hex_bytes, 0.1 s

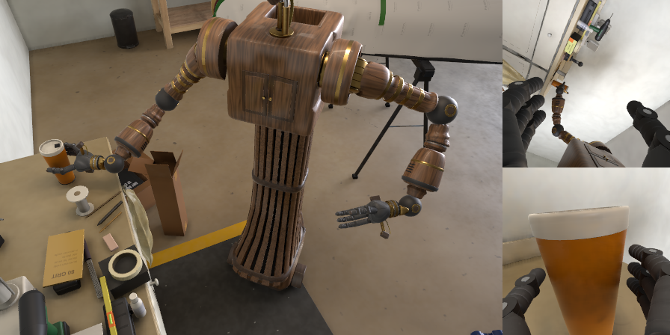R -771 1045 1092, -99 0 10, 10 0 99, 102, tips 0 -61 145, 23 59 147, 0 59 147, -23 59 147. L 335 1016 788, -98 1 -20, 8 -90 -44, 102, tips 0 60 145, 23 -59 146, 0 -59 146, -23 -59 146. Camera 1165, 0 70 71, 100 -1 0

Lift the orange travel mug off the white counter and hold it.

7FA7FD80680080080030F80080080080080080080080080080080080080080080080080080030B800800800800800800800800800800800800
